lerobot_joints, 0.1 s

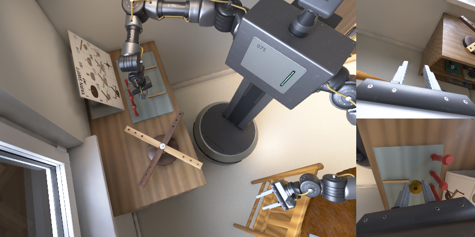R joints 83 63 -105 105 -71 -8 -120, 436 -444 119, 0 0 -100, 95 -32 0, 30. L joints 30 76 -66 126 -10 -31 -105, 466 341 151, 68 -31 -67, -42 -91 0, 41. Torso joints 794. Base. Camera 730 47 1142, -29 -23 -93, -67 75 2
{"right_j1.pos": 82.6, "right_j2.pos": 62.6, "right_j3.pos": -104.5, "right_j4.pos": 105.0, "right_j5.pos": -70.6, "right_j6.pos": -8.4, "right_j7.pos": -120.0, "right_grip.pos": 28, "left_j1.pos": 29.9, "left_j2.pos": 75.6, "left_j3.pos": -66.3, "left_j4.pos": 125.9, "left_j5.pos": -10.5, "left_j6.pos": -31.0, "left_j7.pos": -104.9, "left_grip.pos": 37, "t1.pos": 793.7, "forward.pos": 0.0, "left.pos": 0.0, "turn_left.pos": 0.0}

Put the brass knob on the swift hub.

{"right_j1.pos": 84.3, "right_j2.pos": 55.0, "right_j3.pos": -105.4, "right_j4.pos": 103.6, "right_j5.pos": -70.9, "right_j6.pos": -7.9, "right_j7.pos": -115.6, "right_grip.pos": 0, "left_j1.pos": 30.0, "left_j2.pos": 75.8, "left_j3.pos": -66.3, "left_j4.pos": 126.1, "left_j5.pos": -10.6, "left_j6.pos": -31.0, "left_j7.pos": -104.7, "left_grip.pos": 37, "t1.pos": 792.4, "forward.pos": 0.0, "left.pos": 0.0, "turn_left.pos": 0.0}
